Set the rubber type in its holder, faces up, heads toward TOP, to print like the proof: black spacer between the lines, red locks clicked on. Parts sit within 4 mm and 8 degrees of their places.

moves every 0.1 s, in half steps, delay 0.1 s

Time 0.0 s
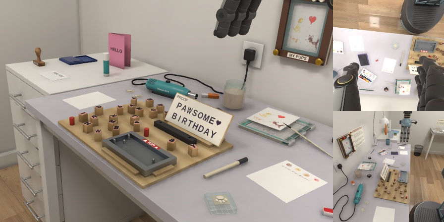C522 R546515368500600500430500571152t500408676i530590678m500590678r470590678e442394364

hold
B495500500
B482500500
B468500500
B462500500
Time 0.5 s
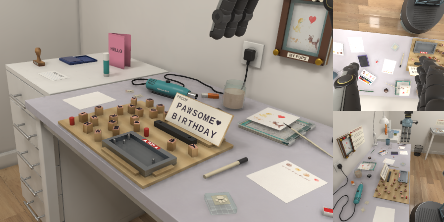C522 R541515363500600500430500571152t500408676i530590678m500590678r470590678e437394359

B467500500
B482500500
hold
hold
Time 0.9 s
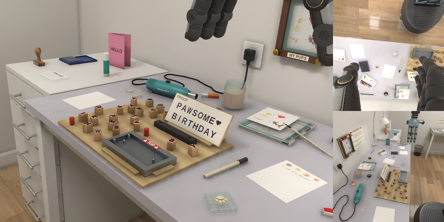C522 R535515357500600500430500571152t500408676i530590678m500590678r470590678e430394352

hold
hold
hold
hold
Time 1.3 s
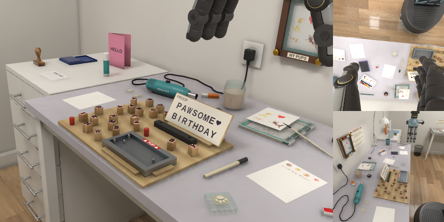C522 R535515357500600500430500571152t500408676i530590678m500590678r470590678e431394352

hold
R497500506500504500500t500502500i500498500m500498500r500498500
R495500515500508500500t500506500i500494500m500494500r500494500
R492500529502514500500t500509500i500492500m500492500r500491500
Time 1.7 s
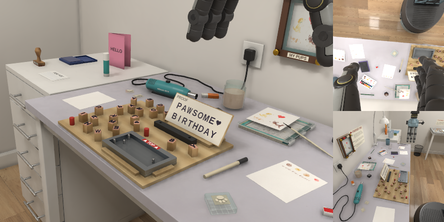C522 R534515358500600500432500573152t500410676i530587679m500587679r470587679e430394353

R488500540502522502500t500510500i500491500m500491500r500491500
R484500550502528502500t500510499i500490499m500490499r500491499
R480502559502532500500t500508499i500490499m500490499r500490499
R480504561504534501500t500507500i500490500m500490500r500490500
